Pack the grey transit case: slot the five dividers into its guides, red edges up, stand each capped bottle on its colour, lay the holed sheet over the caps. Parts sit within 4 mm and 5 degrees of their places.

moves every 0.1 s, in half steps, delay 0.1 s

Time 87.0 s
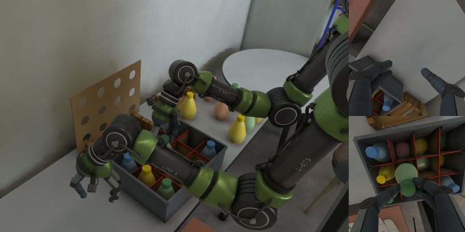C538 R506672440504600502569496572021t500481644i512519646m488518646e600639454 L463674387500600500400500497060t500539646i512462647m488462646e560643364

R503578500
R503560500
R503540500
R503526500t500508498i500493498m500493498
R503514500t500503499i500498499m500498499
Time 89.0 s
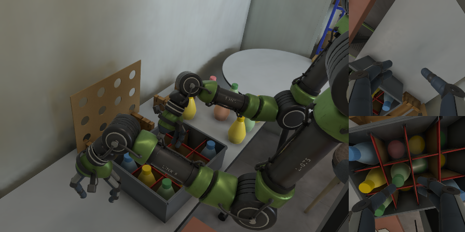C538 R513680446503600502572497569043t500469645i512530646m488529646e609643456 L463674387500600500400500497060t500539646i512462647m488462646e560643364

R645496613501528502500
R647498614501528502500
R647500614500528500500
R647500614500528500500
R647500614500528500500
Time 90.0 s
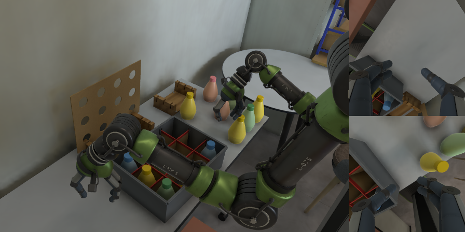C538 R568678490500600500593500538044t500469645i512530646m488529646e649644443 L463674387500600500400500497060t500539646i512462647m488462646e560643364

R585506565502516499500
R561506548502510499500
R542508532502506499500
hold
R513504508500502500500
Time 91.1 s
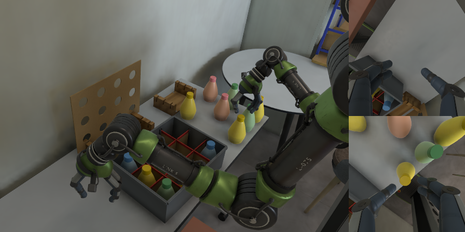C538 R585679504500600500596500527044t500469645i512530646m488529646e645643436 L463674387500600500400500497060t500539646i512462647m488462646e560643364

R500552497
R502552499t500503500i500496500m500497500
R502542499t500511500i500488500m500489500
R502530499
R502516499t500510500i500490500m500490500
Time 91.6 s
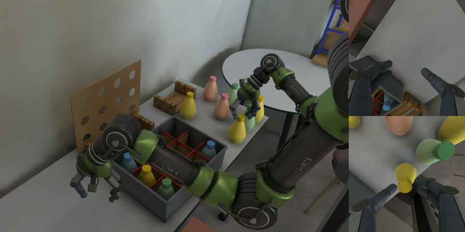C538 R585688504500600500596500527036t500473645i512526646m488526646e646643435 L463674387500600500400500497060t500539646i512462647m488462646e560643364

Rt500502500i500498500m500498500
Rt500506498i500495498m500496499
R502498499t500511496i500492497m500493497
R503480500t500511496m500492497
R502454499t500511496i500491497m500491497
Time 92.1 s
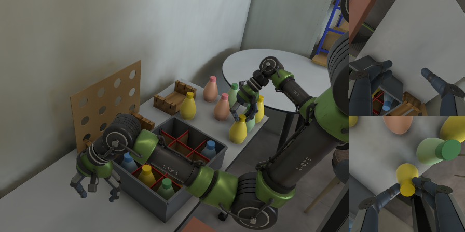C538 R585690503500600500596500527021t500480645i512518646m488519646e646643435 L463674387500600500400500497060t500539646i512462647m488462646e560643364

R502416499
R498386494
R490366485500496500500
R480362472500494500500
R464370452500488500500
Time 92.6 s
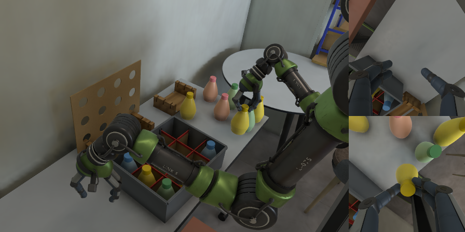C538 R585674503500600500596500528020t500481644i512518646m488518646e645644437 L463674387500600500400500497060t500539646i512462647m488462646e560643364

R447384432499484498500
R432410414499478498500
R421434399500474500500
R412460388498472501500
R407478382498470501500
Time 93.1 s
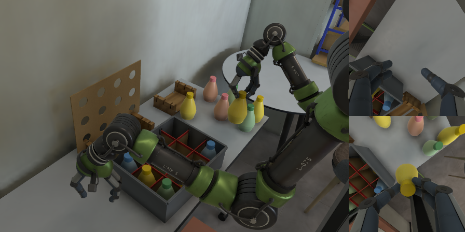C538 R574653490500600501592499538020t500481644i512518646m488518646e642645448 L463674387500600500400500497060t500539646i512462647m488462646e560643364

R406490380498470501500
R405498379498470501500
R405500379498470501500
R405500379498470501500
R403500380498470501500
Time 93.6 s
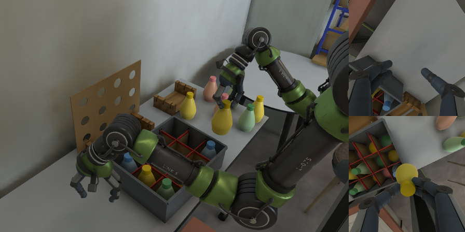C538 R555650467501600501583499556020t500481644i512518646m488518646e635646455 L463674387500600500400500497060t500539646i512462647m488462646e560643364

R403500380498470501500
R403500380498470501500
R405502379498470501500
R409506385498470501500
R416510395498474501500
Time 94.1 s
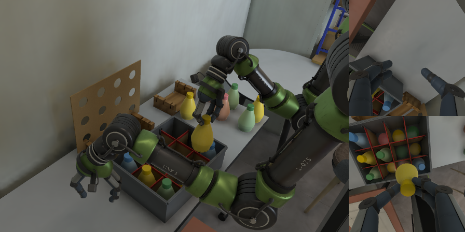C538 R536650444501600501570499572020t500481644i512518646m488518646e618645456 L463674387500600500400500497060t500539646i512462647m488462646e560643364

R438518422498480501500
R459524448498486501500
R480520472
hold
hold
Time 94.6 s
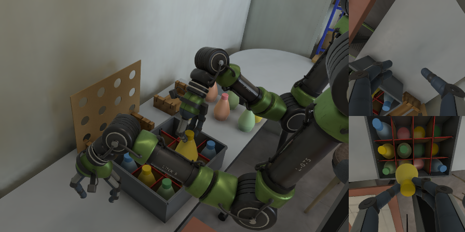C538 R524653429501600501559499580020t500481644i512518646m488518646e607642452 L463674387500600500400500497060t500539646i512462647m488462646e560643364

hold
hold
hold
R499522498
R495546493503500500500
R495574493
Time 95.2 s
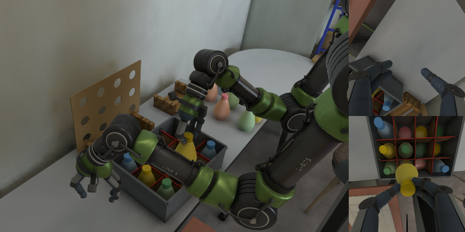C538 R523654428500600500559500581020t500481644i512518646m488518646e608642452 L463674387500600500400500497060t500539646i512462647m488462646e560643364

R499590496
R502602499
R503608500
R503604500500500500500
R503596500
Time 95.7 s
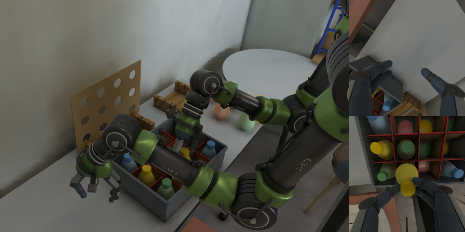C538 R523672427501600502559498581020t500481644i512518646m488518646e614644452 L463674387500600500400500497060t500539646i512462647m488462646e560643364

R503578500
R503560500
R504540499
R503526500t500508498i500493498m500493498
R503514500t500503499i500498499m500498499
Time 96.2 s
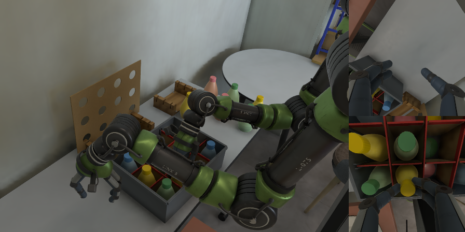C538 R523687427501600502559498581020t500481644i512518646m488518646e617644453 L463674387500600500400500497060t500539646i512462647m488462646e560643364

R503508500t500499500i500501500m500501500
Rt500498500i500502500m500502500
Rt500497500i500503500m500503500
Rt500496500i500504500m500504500
Rt500491500i500509500m500509500
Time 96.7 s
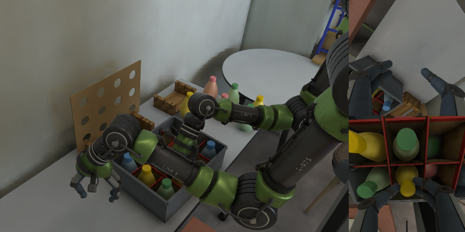C538 R523689427501600502559498581025t500478644i512521646m488521646e618645453 L463674387500600500400500497060t500539646i512462647m488462646e560643364

hold
Rt500495501
R501496502t500498501m500502501
R502478503
R503458515500502500500
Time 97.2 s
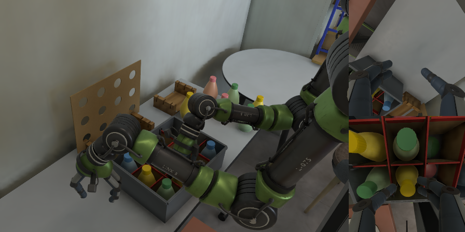C538 R523689427501600502559498581043t500469645i512529646m488529646e618645453 L463674387500600500400500497060t500539646i512462647m488462646e560643364

R506440550500506500500
R511436592500510500500
R516452633500514500500
R519472663500516500500
R521488676500518500500
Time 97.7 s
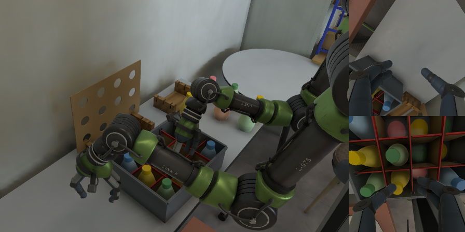C538 R524680439501600501563499578043t500469646i512530646m488530647e618645455 L463674387500600500400500497060t500539646i512462647m488462646e560643364

R523496682500520500500
R522498685500520500500
R522498685502520499500
R522498685503520500500
R522500685503520500500
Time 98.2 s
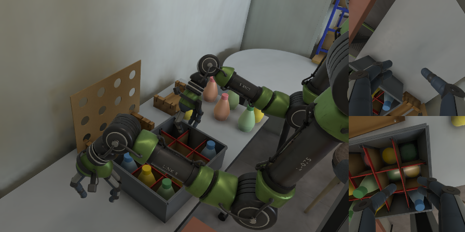C538 R527678474501600500572500569043t500469646i512530646m488530647e619645460 L463674387500600500400500497060t500539646i512462647m488462646e560643364

R522500685501520502500
R522500685500520500500
R521498683500518500500
R519498680500518500500
R519498663501516502500
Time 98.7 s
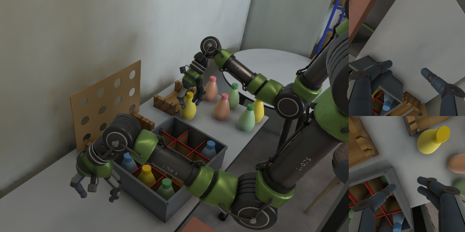C538 R531679511500600500581500559043t500469646i512530646m488530647e613642471 L463674387500600500400500497060t500539646i512462647m488462646e560643364

R519500641503516500500
R515504604503512500500
R510506569
R505504538
hold
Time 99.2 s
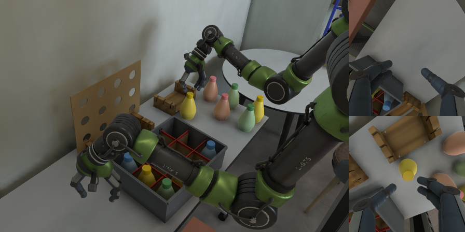C538 R534679537500600500586500551043t500469646i512530646m488530647e608638484 L463674387500600500400500497060t500539646i512462647m488462646e560643364

hold
hold
R502500499
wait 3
R500498497
hold
R500498497
hold
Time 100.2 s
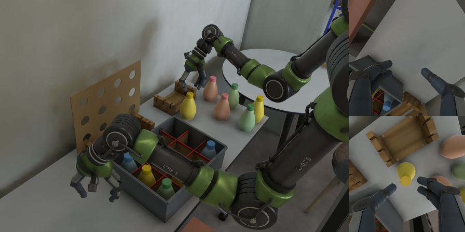C538 R534680539500600500586500551043t500469646i512530646m488530647e607637485 L463674387500600500400500497060t500539646i512462647m488462646e560643364

hold
R500518497
R502536496500502500500
R502550496
R502552499t500504500i500496500m500495500
R502542499500500500500t500512500i500489500m500487500
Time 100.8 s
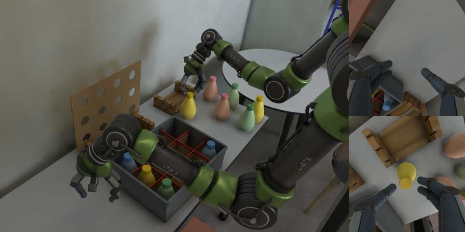C538 R534685539500600500587500550043t500469646i512530646m488529647e608638484 L463674387500600500400500497060t500539646i512462647m488462646e560643364

R502528499t500512500i500489500m500487500
R502516499t500505500i500490501m500494500
R502506499t500504500i500496500m500496499
Rt500504499i500499500m500497499
R502498499t500510497i500497498m500494498
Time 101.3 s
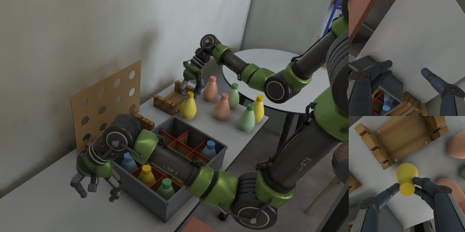C538 R534690539500600500587500550023t500479646i512519647m488518647e608638484 L463674387500600500400500497060t500539646i512462647m488462646e560643364

R503480500t500514495i500492497m500490497
R502454499i500491496m500489496
R499416496t500513495i500489496m500488496
R496384488
R489366471
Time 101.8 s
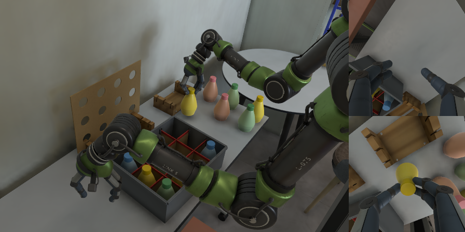C538 R534682539500600500587500550020t500481645i512520646m488518647e608638484 L463674387500600500400500497060t500539646i512462647m488462646e560643364

R483364451
R473378426500498500500
R462398404
R454426383499496498500
R448450370
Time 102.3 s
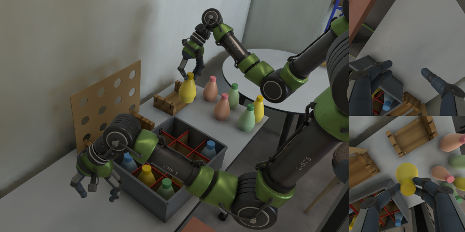C538 R529659527500600501586500551020t500481645i512520646m488518647e604637483 L463674387500600500400500497060t500539646i512462647m488462646e560643364

R445472363497496500500
R444486358
R444494358498496501500
R443498357
R443498359
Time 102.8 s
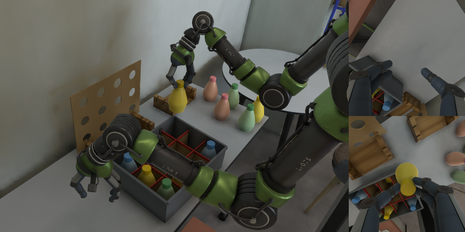C538 R517654500501600500585500553020t500481645i512520646m488518647e600638474 L463674387500600500400500497060t500539646i512462647m488462646e560643364

R445500363500498500500
R451498378
R459498397498496501500
R470498423
R480498448500498503500
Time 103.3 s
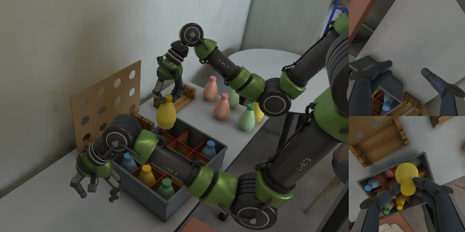C538 R507654475501600500584499554020t500481645i512520646m488518647e596637466 L463674387500600500400500497060t500539646i512462647m488462646e560643364

R489498471
hold
hold
hold
hold
hold
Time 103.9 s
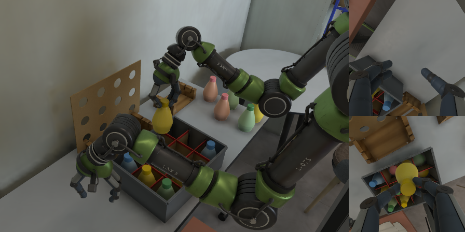C538 R505654470500600500584500555020t500481645i512520646m488518647e595637464 L463674387500600500400500497060t500539646i512462647m488462646e560643364

hold
R504498502
hold
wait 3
R499522496499500496500
R494546492498500494500
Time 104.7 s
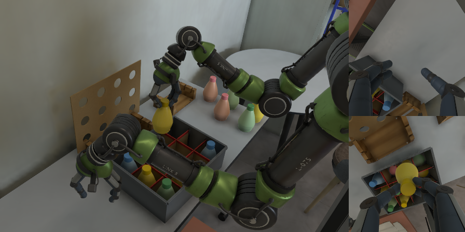C538 R505654471500600500584500555020t500481645i512520646m488518647e595637464 L463674387500600500400500497060t500539646i512462647m488462646e560643364

R494572492
R497588495
R500600497
R502608499
R504606499
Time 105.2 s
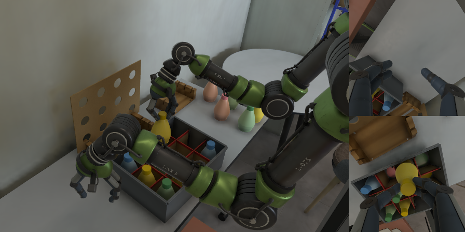C538 R504669469503600499584498555020t500481645i512520646m488518647e597638463 L463674387500600500400500497060t500539646i512462647m488462646e560643364

R503596500
R503578500
R503560500
R503540500
R503526500t500509497i500492497m500492497
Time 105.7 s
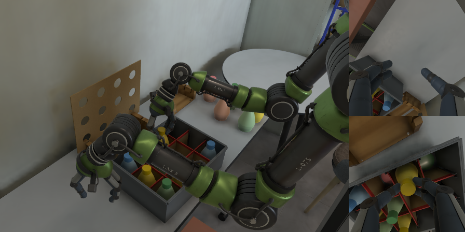C538 R504686469503600499584498555020t500481645i512520646m488518647e601640462 L463674387500600500400500497060t500539646i512462647m488462646e560643364

R503514500t500503499i500497499m500497499
R503508500t500499500i500501500m500501500
Rt500498500i500502500m500502500
Rt500497500i500503500m500503500
Rt500496500i500504500m500504500
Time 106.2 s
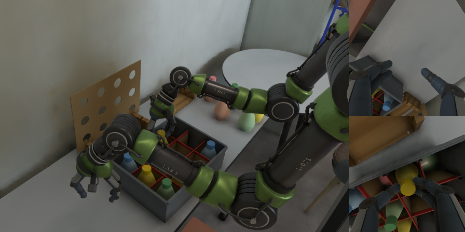C538 R504689469502600499584498555024t500479645i512522646m488520647e602640462 L463674387500600500400500497060t500539646i512462647m488462646e560643364

Rt500490500i500509500m500510500
Rt500492500i500507500
hold
R502494499t500498500
R503478500502500499500
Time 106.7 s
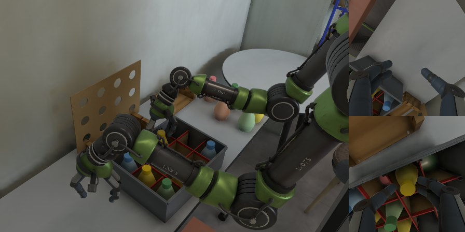C538 R504689470502600499584498555043t500470645i512530647m488530647e602640462 L463674387500600500400500497060t500539646i512462647m488462646e560643364

R506458505502502499500
R529440531501506502500
R559436559501512502500
R592452592500518500500
R614472613500522500500
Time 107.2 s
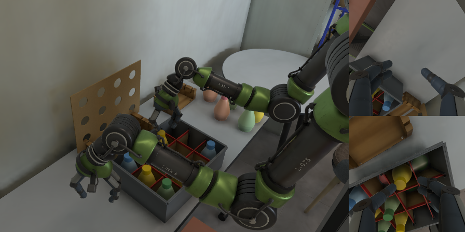C538 R509681475502600500586498551044t500469645i512530647m488530647e604641463 L463674387500600500400500497060t500539646i512462647m488462646e560643364

R625488625500524500500
R630496629500526500500
R631498630500526500500
R631500630503526500500
R631500630503526500500
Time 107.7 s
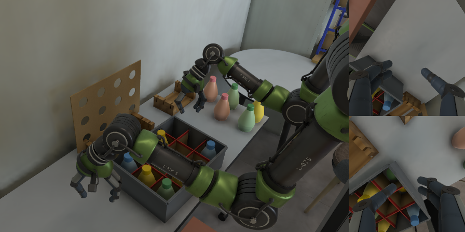C538 R533678500501600499593499536044t500469645i512530647m488530647e619644464 L463674387500600500400500497060t500539646i512462647m488462646e560643364

R631500630503524500500
R630500629502524499500
R626500624500524500500
R614500613500522500500
R600500601502520499500
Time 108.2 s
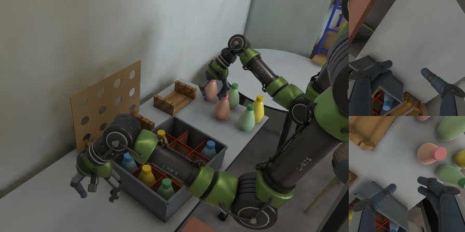C538 R558678525500600499598500520044t500469645i512530647m488530647e627645464 L463674387500600500400500497060t500539646i512462647m488462646e560643364

R583500583502516499500
R567502568502512499500
R548506547502510499500
R532508531
R519506516
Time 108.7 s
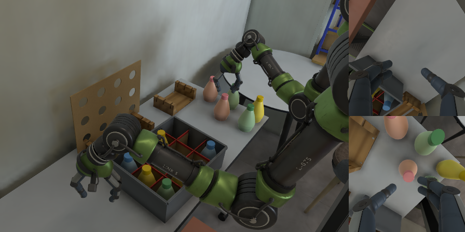C538 R572679540500600500599500511044t500469645i512530647m488530647e628645467 L463674387500600500400500497060t500539646i512462647m488462646e560643364

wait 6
R500498497
hold
hold
R500498497
hold
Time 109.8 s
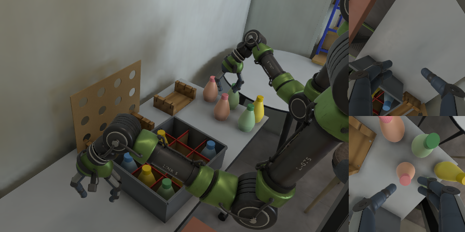C538 R573680541501600500600499510044t500469645i512530647m488530647e628645468 L463674387500600500400500497060t500539646i512462647m488462646e560643364

hold
R502518499
R502538499
R502552499
R502552499t500504500i500496500m500495500
R500542497t500512500i500488500m500487500
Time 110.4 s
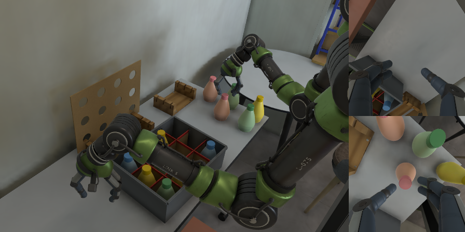C538 R573685541501600500600499510043t500469645i512530647m488530647e628645467 L463674387500600500400500497060t500539646i512462647m488462646e560643364

R500530497t500512500i500488500
Rt500502500i500499500m500498500
R502506499t500505499i500496499m500495499
Rt500509497i500493498m500493498
R502496499t500514495i500489497m500489496
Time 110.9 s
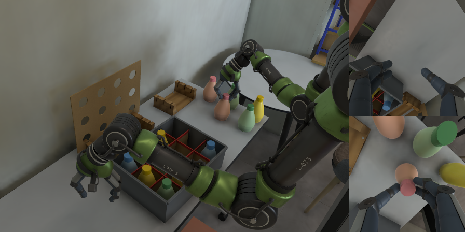C538 R573690541501600500600499510023t500480645i512521646m488520647e629645466 L463674387500600500400500497060t500539646i512462647m488462646e560643364

R502478499
R502454499i500490497m500490497
R500416497m500490497
R500386493
R495366482498496501500
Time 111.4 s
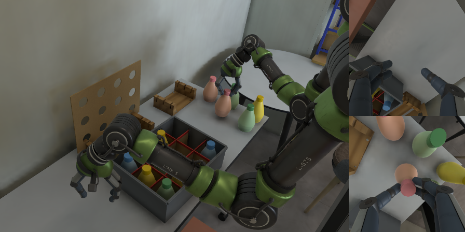C538 R573682541500600500600500510020t500481645i512519646m488519646e629645467 L463674387500600500400500497060t500539646i512462647m488462646e560643364

R489360466498492501500
R481368442500488500500
R472384419500484500500
R462408394500478500500
R457434376498474501500
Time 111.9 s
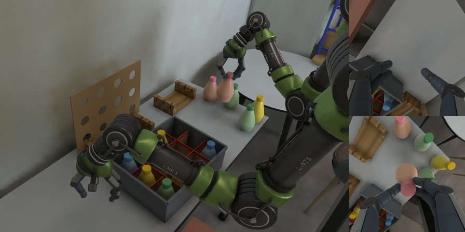C538 R570657531500600501599500516020t500481645i512519646m488518646e626645470 L463674387500600500400500497060t500539646i512462647m488462646e560643364

R453460364497472500500
R450478359497470500500
R449490358500470500500
R447496356498470501500
R449500355498470501500
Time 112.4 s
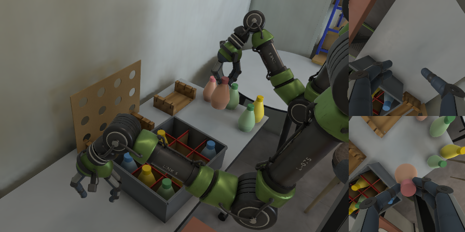C538 R560650505500600501594499535020t500481645i512519646m488518646e626645464 L463674387500600500400500497060t500539646i512462647m488462646e560643364

R449500355498470501500
R449500355498468501500
R447500356498468501500
R447500356498470501500
R447500356498470501500
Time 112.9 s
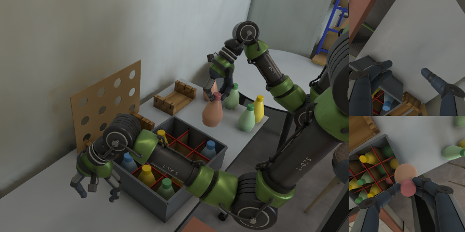C538 R549650477500600501584499554020t500481645i512519646m488518646e627646459 L463674387500600500400500497060t500539646i512462647m488462646e560643364

R450502359498470501500
R452502365498472501500
R459508382498476501500
R465514405498480501500
R477520436498486501500
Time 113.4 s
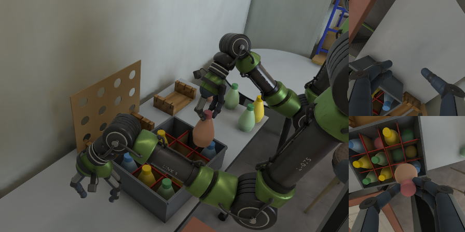C538 R539650451500600501573499569020t500481645i512519646m488518646e622645457 L463674387500600500400500497060t500539646i512462647m488462646e560643364

R488522462
R496516481498496501500
hold
hold
hold
